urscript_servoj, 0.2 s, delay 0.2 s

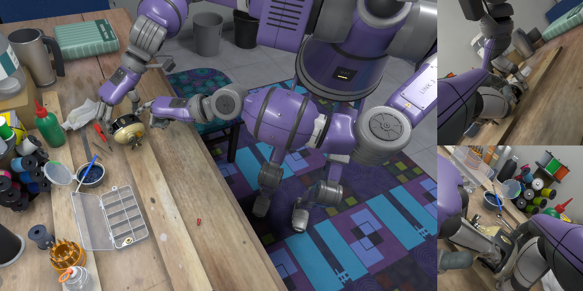R joints -41 63 70 123 54 -54 43, 378 -511 35, 4 -3 -100, 90 -44 5, 56, tips 15 13 124, 25 89 126, 6 78 125, -10 43 56. L joints 106 -22 -92 73 46 -32 25, 375 -412 40, 11 -39 -91, -10 91 -40, 0, tips 33 -78 94, 29 -110 122, 6 -40 64, -10 -38 59. Torso joints 265. Camera 821 -125 579, -63 -18 -75, -34 94 6
servoj([-0.7221, 1.0998, 1.2302, 2.1526, 0.9500, -0.9494, 0.7486]) # right
rq_move(107) # right
set_thumb([0.015, 0.013, 0.124]) # right
set_index([0.025, 0.089, 0.126]) # right
set_middle([0.006, 0.078, 0.125]) # right
set_ring([-0.010, 0.043, 0.056]) # right
servoj([1.8572, -0.3760, -1.6048, 1.2777, 0.8050, -0.5635, 0.4299]) # left
rq_move(255) # left
set_thumb([0.033, -0.078, 0.094]) # left
set_index([0.029, -0.110, 0.122]) # left
set_middle([0.006, -0.040, 0.064]) # left
set_ring([-0.010, -0.038, 0.059]) # left
set_torso([0.265])

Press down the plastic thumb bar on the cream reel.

servoj([-0.7145, 1.0797, 1.2060, 2.1762, 0.8870, -0.9256, 0.7786]) # right
rq_move(146) # right
set_thumb([0.016, 0.029, 0.122]) # right
set_index([0.023, 0.075, 0.125]) # right
set_middle([0.006, 0.076, 0.124]) # right
servoj([1.8571, -0.3775, -1.6083, 1.2670, 0.8135, -0.5558, 0.4209]) # left
set_thumb([0.033, -0.078, 0.095]) # left
set_index([0.029, -0.109, 0.121]) # left
set_middle([0.006, -0.040, 0.065]) # left
